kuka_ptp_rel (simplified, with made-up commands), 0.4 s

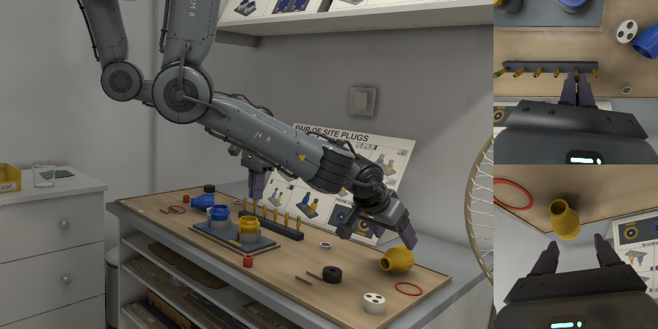R joints -8 -12 39 85 -24 -31 -16, 438 -393 85, 70 -7 -71, 10 100 0, 68. L joints 7 -4 -34 74 -5 -82 29, 399 1 89, 1 0 -100, 18 98 0, 9. Torso joints 705. Base. Camera -390 -792 398, 67 71 -20, 73 -68 6

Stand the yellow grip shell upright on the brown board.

R: PTP_REL {A1 2.65, A2 5.73, A3 0.67, A4 -12.10, A5 -3.52, A6 6.12, A7 -1.27}
L: PTP_REL {A1 -7.97, A2 4.46, A3 -4.43, A4 19.31, A5 1.44, A6 -10.29, A7 2.84}
L: GRIP(0.0)
